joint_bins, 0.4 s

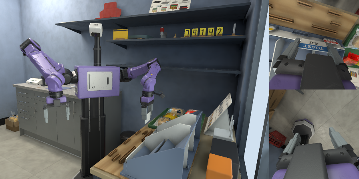R joints 160 44 6 119 -38 -65 46, 432 -328 1031, 0 0 -100, 0 -100 0, 94. L joints 117 30 54 86 -40 -86 -73, 562 169 1027, 0 2 -100, -60 80 1, 89. Torso joints 809. Base. Camera 1388 -368 1359, -87 46 -17, 47 88 3

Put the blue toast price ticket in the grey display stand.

129 128 128 128 128 128 128 255 87 90 130 57 127 136 97 217 128 128 128 128
